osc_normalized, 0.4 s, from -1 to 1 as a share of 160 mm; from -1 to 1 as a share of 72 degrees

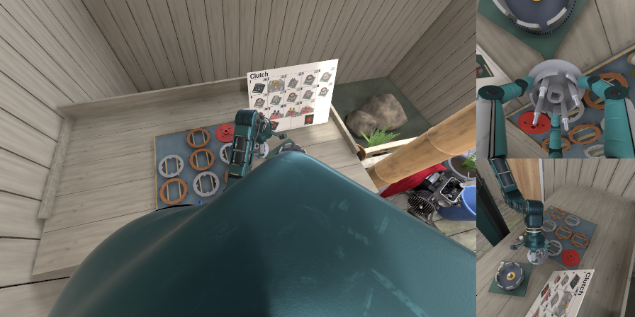R 253 -426 97, 1 0 -100, 20 98 0, 80, tips 0 -48 152, 42 24 152, -42 24 152. Base. Head -53 63. Camera 69 -51 776, 28 -36 -89, -79 -61 0

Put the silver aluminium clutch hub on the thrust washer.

[-0.525, -0.293, 0.012, -0.003, 0.005, -0.145, 0.12, 0.000, 0.000, 0.000, -0.001, 0.008, 0.005, 0.000, 0.000, 0.000, 0.000, 0.000, 0.000, 0.000, 0.000]
